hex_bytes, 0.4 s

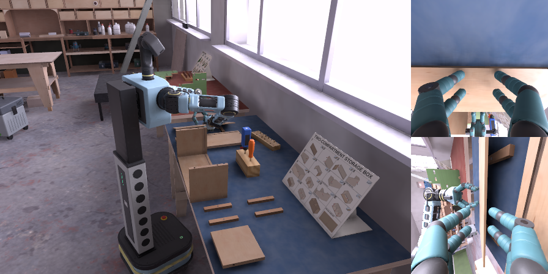R 8 784 1853, -22 42 88, 10 91 -41, 30, tips 18 -23 131, 19 23 131, -19 23 131, -19 -23 131. L -37 851 2039, 16 79 -59, 97 0 25, 49, tips 18 33 131, 19 -33 131, -19 -33 131, -19 33 131. Base. Camera 1735, 0 43 90, 100 1 0

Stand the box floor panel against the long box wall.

8108618C287881E802BB68008008008008008008008008008008008008008008008008008008C8800800800800800800800800800800800800800800800
